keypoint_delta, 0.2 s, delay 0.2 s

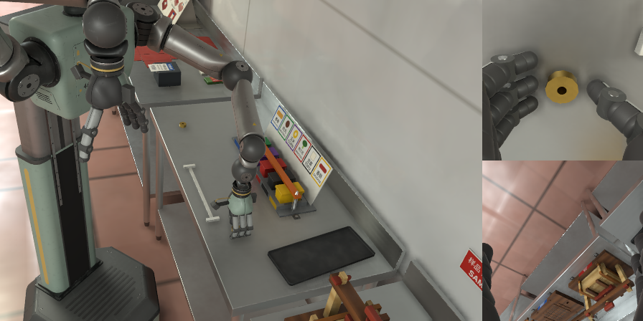R -201 553 812, 0 100 0, 50 0 87, 126, tips 0 -75 145, 23 74 147, 0 74 147, -23 74 147. L 102 1082 1139, 0 100 0, -35 0 94, 44, tips 0 32 145, 23 -30 147, 0 -30 147, -23 -30 146. Base. Camera 1101, 6 58 81, 99 -11 0

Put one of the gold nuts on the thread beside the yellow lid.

R500500500500500500500500500i500500500m500500500r500500500 L500500501504500488496500509t500493500i500508500m500507500r500506500 B500500500
